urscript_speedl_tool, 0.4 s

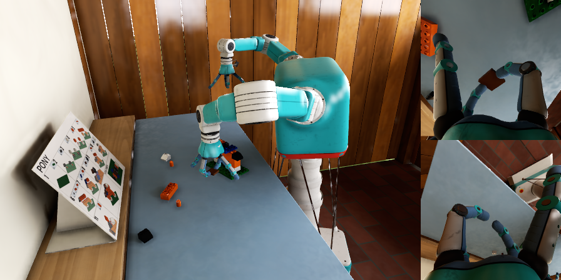R 64 452 1583, -1 100 1, 8 1 -100, 11, tips 0 -13 111, 96 0 108, 0 12 111, -92 0 112. L -24 555 904, -1 100 0, 59 1 81, 27, tips 0 20 110, 86 0 117, 0 -20 110, -98 0 106. Base. Camera 651, -2 43 90, 100 5 0

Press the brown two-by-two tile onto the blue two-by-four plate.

speedl(in_tool([0.000, 0.000, 0.000, 0.00, 0.00, 0.00]), a=5) # right
rq_move(231) # right
set_thumb([0.000, 0.000, 0.000]) # right
set_index([0.000, 0.000, 0.000]) # right
set_middle([0.000, 0.000, 0.000]) # right
set_ring([0.000, 0.000, 0.000]) # right
speedl(in_tool([0.063, 0.252, -0.035, 0.01, 0.01, 0.31]), a=5) # left
rq_move(232) # left
set_thumb([0.000, 0.000, 0.000]) # left
set_index([0.000, 0.000, 0.000]) # left
set_middle([0.000, 0.000, 0.000]) # left
set_ring([0.000, 0.000, 0.000]) # left
set_base([0.000, 0.000, 0.000])
